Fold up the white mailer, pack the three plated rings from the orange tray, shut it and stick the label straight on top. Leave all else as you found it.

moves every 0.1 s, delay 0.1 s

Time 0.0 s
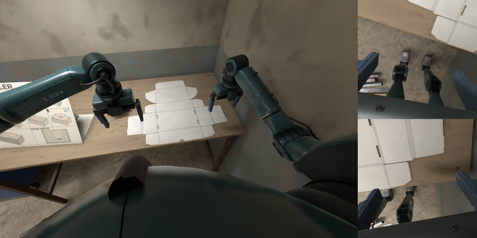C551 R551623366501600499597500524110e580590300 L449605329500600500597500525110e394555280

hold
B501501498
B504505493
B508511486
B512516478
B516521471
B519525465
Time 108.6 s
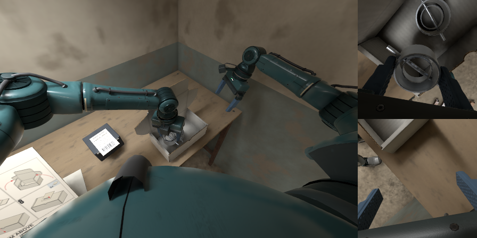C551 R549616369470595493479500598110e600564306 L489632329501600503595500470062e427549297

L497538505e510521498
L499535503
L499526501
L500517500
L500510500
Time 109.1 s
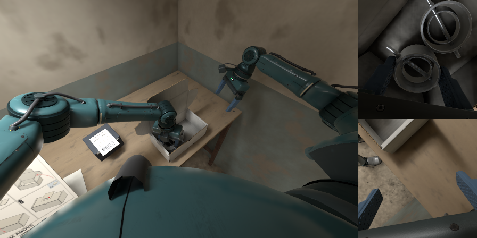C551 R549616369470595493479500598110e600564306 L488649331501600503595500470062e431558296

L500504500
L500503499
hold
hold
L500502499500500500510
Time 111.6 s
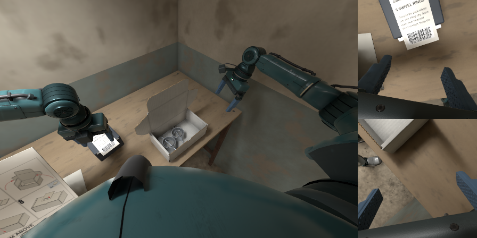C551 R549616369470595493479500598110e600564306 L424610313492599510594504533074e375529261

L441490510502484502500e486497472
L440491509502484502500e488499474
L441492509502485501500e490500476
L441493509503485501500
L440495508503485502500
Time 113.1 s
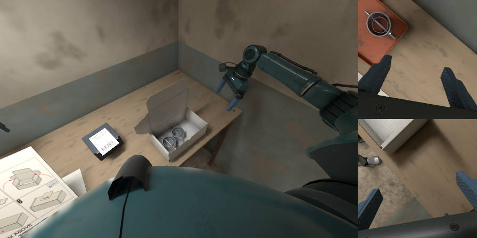C551 R549615369470595493479500598110e600564306 L333613311476597508537502593074e366534239

L464531465502487502500
L470533462502489501500e498509484
L480530467501493501500
L489525475
L496515487
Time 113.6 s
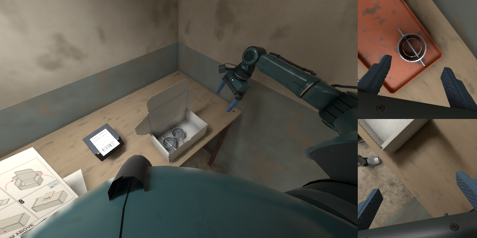C551 R549616369470595493479500598110e600564306 L320629294473596506521500598074e365540233

hold
hold
hold
hold
L498511501
L494523502
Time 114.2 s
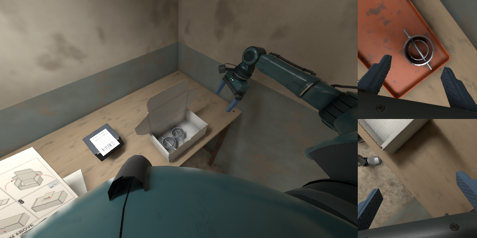C551 R549616369470595493479500598110e600564306 L319632293473596506522500598074e365541233

L492532503
L491534503501500500497
L491533503
L492529502
L496518502
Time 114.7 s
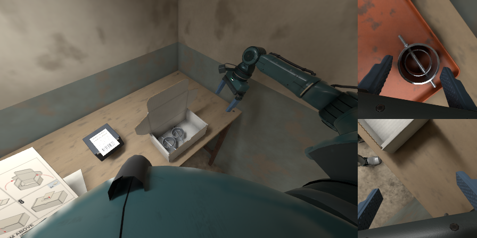C551 R549616369470595493479500598110e600564306 L315648294473596506521500598071e369552244

hold
hold
L500499500500500500484
hold
hold
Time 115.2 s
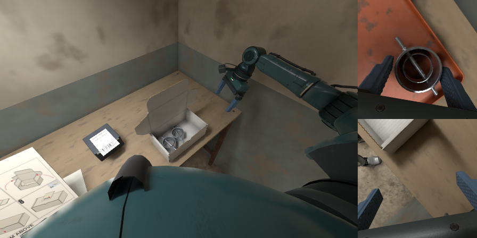C551 R549616369470595493479500598110e600564306 L314650294473596506521500598063e370554245

hold
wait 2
L500493500500500500490
L500484500e495485495
L501469501
L505457503500501500500
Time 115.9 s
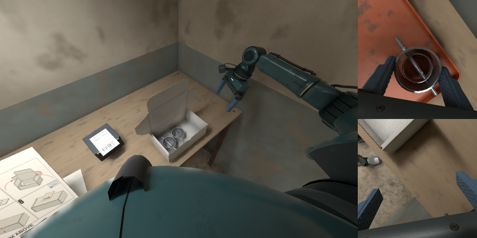C551 R549616369470595493479500598110e600564306 L315643294473596506521500598063e368548242

L513449508500504500500
L521448512500507500500
L527448514500510500500
L532450514500511500500
L537453513500513500500
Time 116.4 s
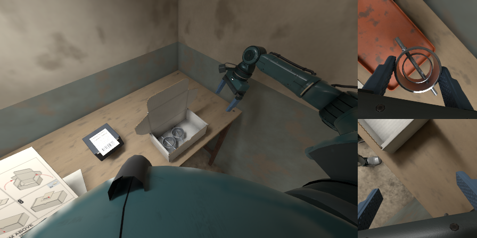C551 R549615369470595493479500598110e600564306 L326617300474596510534500594063e365536230

L540455512500514500500
L543459510500514500500e500490486
L546461509500514500500
L550465507500515500500
L552467506500516499500
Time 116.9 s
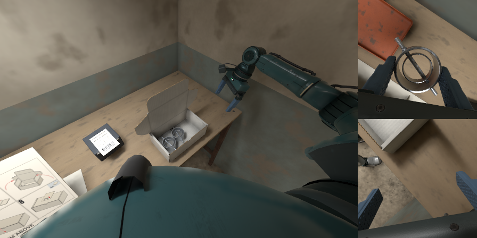C551 R549616369470595493479500598110e600564306 L348596305476596517556499583063e364533222

L554471505500516499500
L556475503499516500500
L558479502499516500500
L560482502500517500500e501491508
L561486502500517500500e501489512
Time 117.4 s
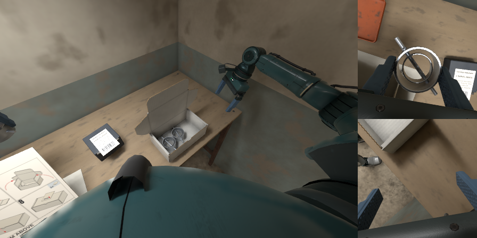C551 R549616369470595493479500598110e600564306 L377584307482596523577500563063e365530223

L562489501500517500500e502489517
L562493501500516499500e503488522
L562496501500517499500
L561499501500516500500
L562503501500516500500
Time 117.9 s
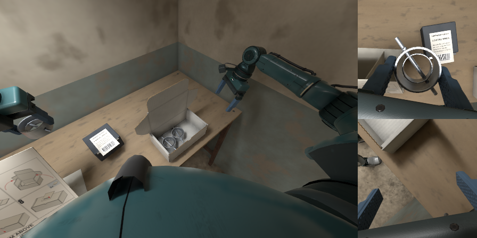C551 R549616369470595493479500598110e600564306 L409580307489596527593500538063e366524235

L562505503500516500500e513485542
L561508504500516500500e516487545
L560510505501516500500e522489548
L560513506501516499500e526493549
L560515508500516499500
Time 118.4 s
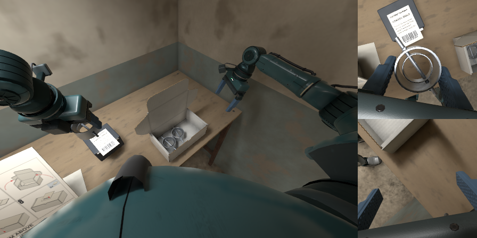C551 R549616369470595493479500598110e600564306 L440585309497595530600500510063e376518259

L558517510500516500500
L557519512501516500500
L557521514501516500500e541508544
L555522516501515500500e544511540
L553524519500515500500e543514535
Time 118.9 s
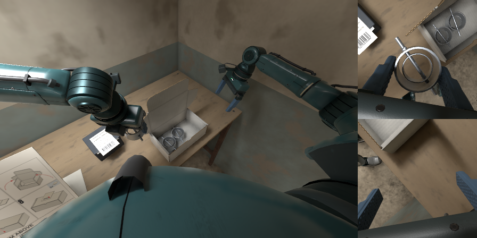C551 R549616369470595493479500598110e600564306 L470595315505595530598500482063e397521283

L551525522500514499500e543519530
L549527524501514499500e541520525
L547527527501514500500e541521521
L544528530501514500500e543524518
L542529533500514500500e542525514
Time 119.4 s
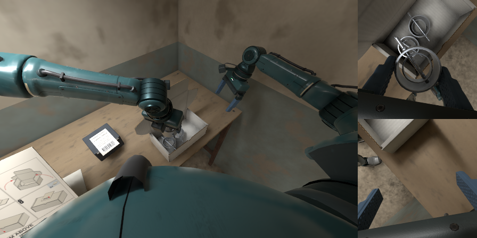C551 R549616369470595493479500598110e600564306 L495610327513595527590500457063e419532296

Re500501500 L538530535501513500500e541527510
L535531538501512499500e539529506
L530531539501510499500
L521528535501506500500
L512523526501503500500
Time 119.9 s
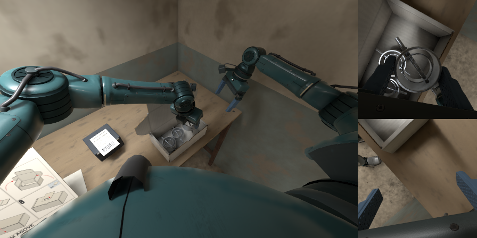C551 R549616369470595493479500598110e600564306 L513626345518595524581500441063e440547299

L504513515
hold
L498500502
hold
L499501502
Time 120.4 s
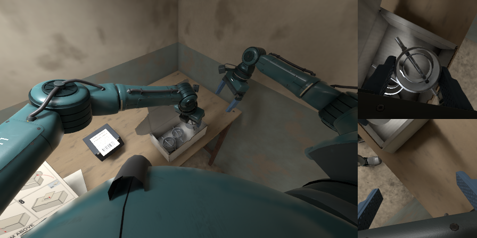C551 R549616369470595493479500598110e600564306 L514630348518595525580500440063e444550298

L498510505
L498521508
L498532508
L498537506
L499534503
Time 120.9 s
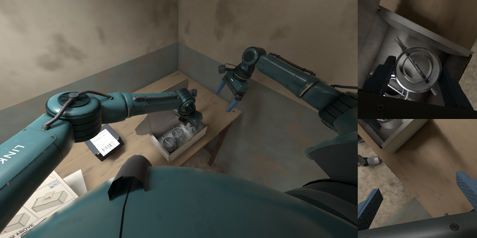C551 R549616369470595493479500598110e600564306 L513642351518595524580500440063e448559296

L499526501
L500517500e508509497
L500510500
L500504500
hold
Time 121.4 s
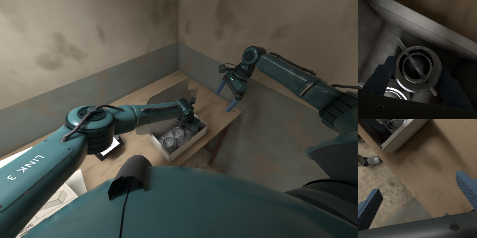C551 R549616369470595493479500598110e600564306 L513649352519595525580500440063e452564294

hold
L499502500500500500510
L499502500500500501506
L500500500
L500495499
L500480499
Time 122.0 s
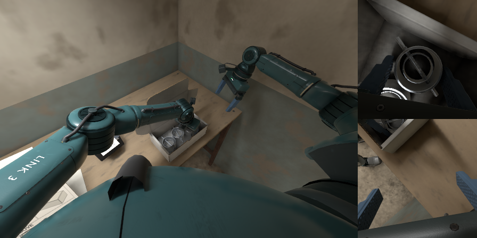C551 R549616369470595493479500598110e600564306 L513650352518595525580500440069e452563294

L498463499
L494452493e474465512
L489451485500499500515e465461509
L480463471500498500500e460464506
L473477459499497500521
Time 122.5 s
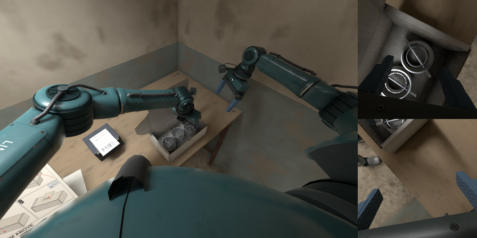C551 R549616369470595493479500598110e600564306 L510629348518595526581501441078e437547299

L465487454499495500500
L461491455499493500513
L459492456499493500500
L459492456499493500507e458485487
L460492455500493500500
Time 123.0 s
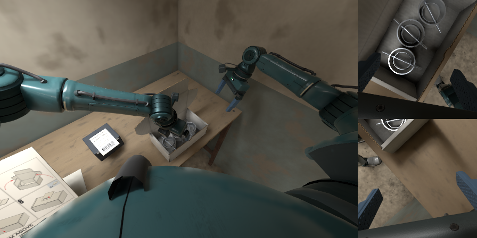C551 R549616369470595493479500598110e600564306 L491622325516595527586500449108e414538294

L462492455500493500500
L460492455499494500500
L460492458499494501500
L463494468499495501500e466494476
L470497479e474494479
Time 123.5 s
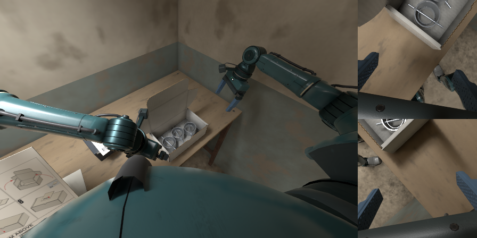C551 R549615369470595493479500598110e600564306 L471617303513595529591500459110e394534283

L482500490e484495487
L493501497
L499500500
hold
B499500500
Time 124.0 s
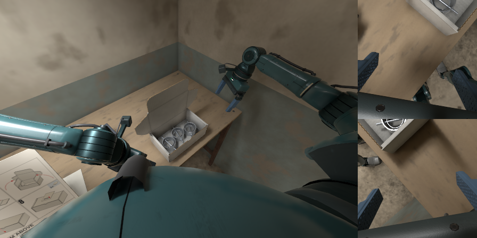C551 R549616369470595493479500598110e600564306 L465617299512595528592500460110e390533279

B491496503
B479488507
B467481511
B463478511
B469482509
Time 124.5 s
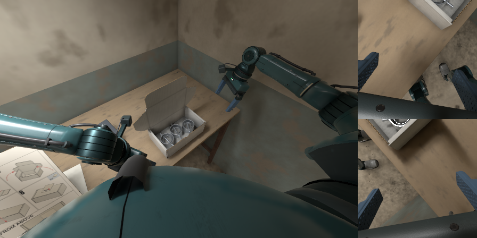C551 R549616369470595493479500598110e601564305 L465617299512595528592500460110e391533278

B483490506
hold
hold
hold
hold
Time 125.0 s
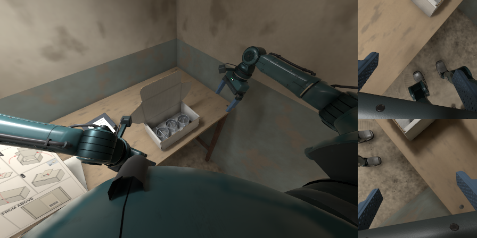C551 R549616369470595493479500598110e600564306 L465617299512595528592500460110e390533279

hold
hold
R488503500499495502489 L497501507497505502500
R476507500498490504469 L494502514494511504497
R461511500497485506500 L490503522491517506500
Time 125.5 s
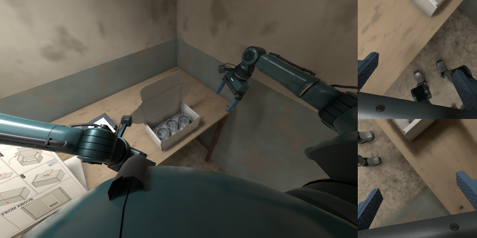C551 R546617369468594491475501597102e596566308 L464617301511596525590501456110e391531280

R454514501497481508461 L487503526489520507497
R449515500496479509500 L486502530488522508500
R450516500496480508471 L485501532488523508500
R459521498497484506500 L482499535490519505500
R470527497498489505500 L479497538492513503505e509503507
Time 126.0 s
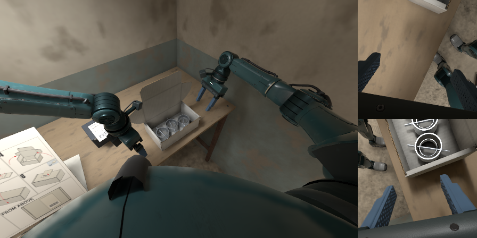C551 R522624369461588473444501583057e574571317 L457619316504600503568500427105e397527284

R484526498500494503500 L480496534e505503504
R494519499 L485496526498503501500e504502503
R500513500 L491498513
R501512500
R501512500500501499500
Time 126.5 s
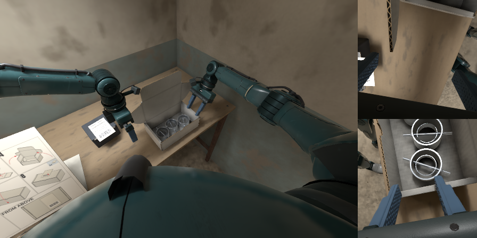C551 R516633369460586469438500578051e567573319 L449617329502600497561496421110e398528286

hold
hold
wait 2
L500501503
L500501504
L500501504
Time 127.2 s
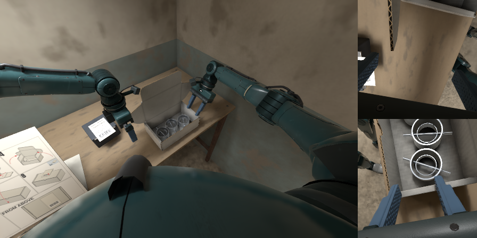C551 R516633369461586468438500578051e567573319 L449617329502600497561497421110e398529287

hold
hold
R501501500 L500501498500497499500
R500491500 L499501494500494499500
R496490503500497500500 L499500495500495500500
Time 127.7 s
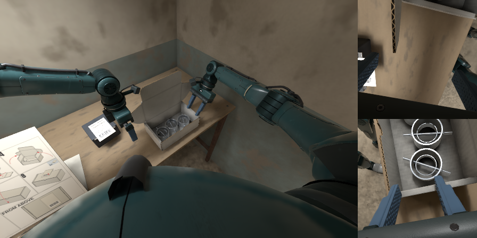C551 R517632368461587468438501578050e568572318 L449618328503600497563496423110e397528285

R491496506501494500500
R492508505
R497513502
R501513500500500500500
R501512500
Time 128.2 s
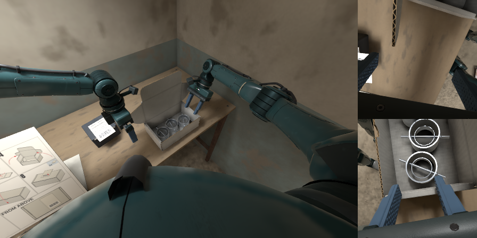C551 R514633370463587467434500575051e561571320 L449617327502600497566496425110e397528285

R501512500
hold
hold
hold
L514502512
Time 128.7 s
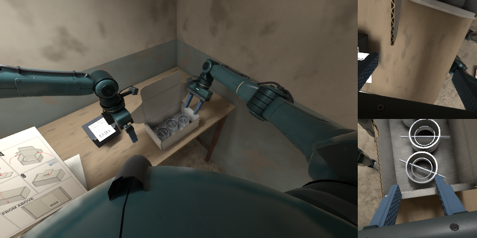C551 R514633371463586466434501575051e559570321 L449617328502600497566497425110e397528286

L527504519
L532504509
L527502492e515497508
L525500484
L525500485
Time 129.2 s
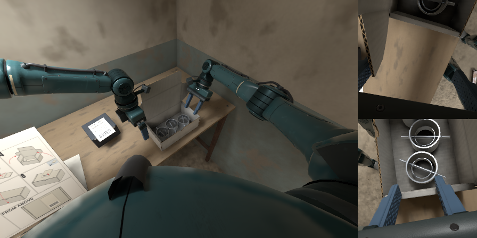C551 R514633371463586466434501575051e559570321 L461618329502600497566497425110e407529291

L525501493
L523501501500500500500
L522502508502500502500
L522503512505500504500
L521505516507501505500
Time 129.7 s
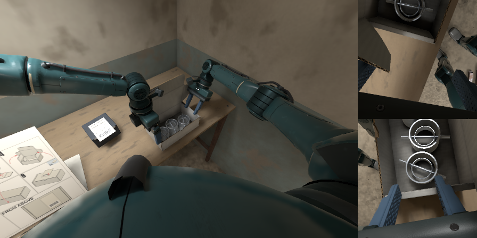C551 R514633371463586466434501575051e560570321 L473619327500600499566499425110e416530296

L518506519508501507500e531498509
L512506523508500507500e529497507
L508505526507501506500
L502504528505501504500
L497502527
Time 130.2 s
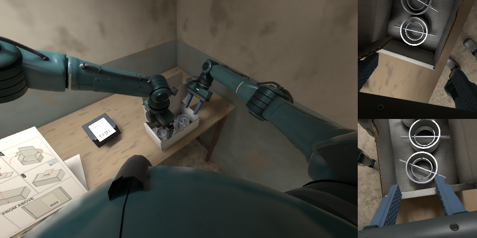C551 R514633371463586466434501575051e559570321 L480621338489599512565516426110e429531299

L494501523
L493501518
L494501513
L496501509
L498501506
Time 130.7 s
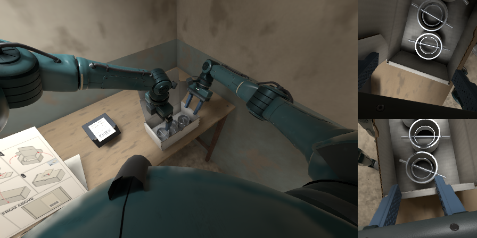C551 R514633371463586466434501575051e559570321 L477621346488598513565518426109e430533299

hold
hold
R502510500501500500506 L502501499
R503497501 L512500487498501498500
R507484503502500499519 L524498472495501496494e502494500
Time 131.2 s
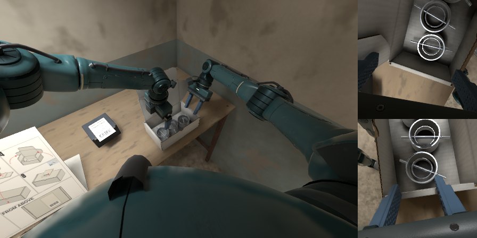C551 R514633371463586466433501575056e560570321 L477621346488598513565517426110e430533299

R515474511507500494500 L531497462493500494500e503494500
R524473520512500487523 L529497460495500493469
R530481527516500481500e516480505 L516502467501501486500
R532485532518500479524 L500506479509501479464
R521486536516499480500 L479512497514501476500
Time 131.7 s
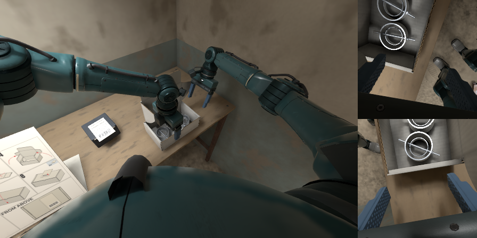C551 R524622379482597483434501575093e568562322 L489621328506599509566503425081e421531297

R506485540513499483513 L467517511516501478473
R491488534508500490500 L467523517514500483500
R484493525503500495500 L474527516511500487500
R488497513 L486524510507500492500
L493520505
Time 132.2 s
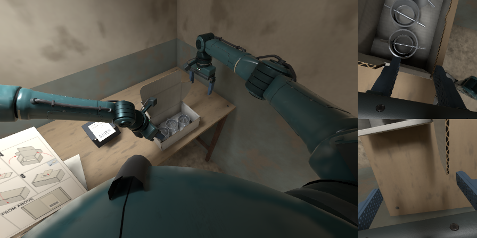C551 R525616395502600497434504575110e547553326 L476631333536588532566500425050e400542287

L499515501
R500501500 L500512500
L500513500
hold
hold
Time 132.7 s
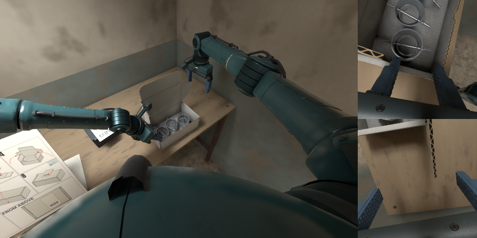C551 R524616396503600498434504575110e547553327 L475634335539586533566499425050e399544287

hold
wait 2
R500501502
R500502503
hold
hold
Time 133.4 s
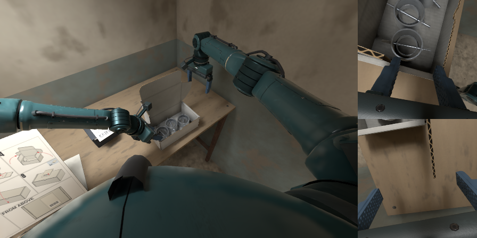C551 R524616396503600498434504575110e546553327 L475634335539586533566499425050e399544287

R500501502
hold
R501501501500501500500 L500508500
R505501498500503500500 L500497499e502493502
R510501494499504500500 L500490500500501502500
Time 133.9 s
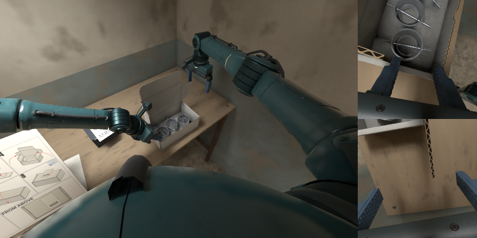C551 R525616395503600498435504576110e548553326 L475633334538587532566499425050e399543287

R511500492500505501500 L501491503501505501500
R509500492500505501500 L500500503500507500500e500500500
R505500496 L500510501500505500500e500512499
L499514500e499514498
R500500500 L500512500e502511500
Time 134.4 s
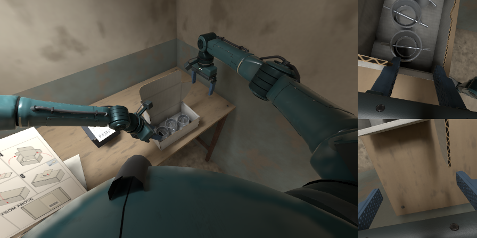C551 R528616393502600497439503580110e558556326 L476633335541586530560500420050e400544287

L498512500e502510500
L498513500e503507501
Le504506502
hold
hold
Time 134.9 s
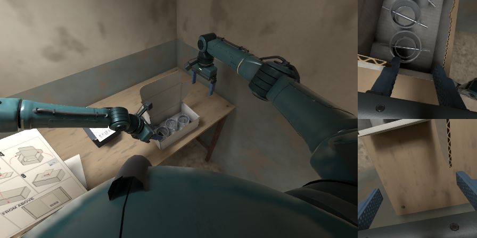C551 R528616393502600497439503579110e557556326 L476634335542586531560499420050e399544287

R487503490
R477505478
R486505472
R503503472
R512502472
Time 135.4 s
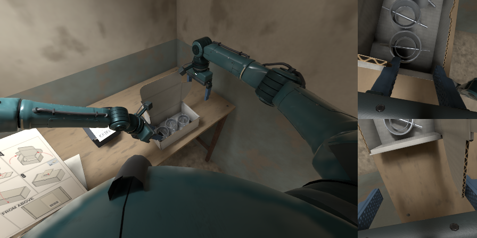C551 R524617383502600499440503580110e567561324 L476634335542586531560499420050e399544287

R511502472e532504491
R503501475
R496501478
R489502481501499502500
R486504482503499504500
